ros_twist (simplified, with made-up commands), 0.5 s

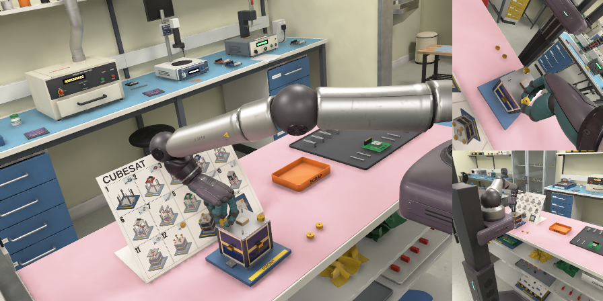R 530 313 987, 0 0 -100, -88 -48 0, 11, tips 14 33 124, 24 58 125, 6 60 125, -10 43 56, -22 42 51. Base. Camera -223 833 1585, 73 -55 -41, -64 -75 -14

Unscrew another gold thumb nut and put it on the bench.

twist: {linear: {x: -0.005, y: 0.002, z: 0.001}, angular: {x: 0.00, y: 0.01, z: 1.70}}
gripper: {position: 0.000}
thumb: {thumb_x: 0.000, thumb_y: 0.000, thumb_z: 0.000}
index: {index_x: 0.000, index_y: 0.002, index_z: 0.001}
middle: {middle_x: 0.001, middle_y: 0.000, middle_z: 0.000}
ring: {ring_x: 0.000, ring_y: 0.000, ring_z: 0.000}
little: {little_x: 0.000, little_y: 0.000, little_z: 0.000}
cmd_vel: {linear: {x: 0.000, y: 0.000}, angular: {z: 0.000}}
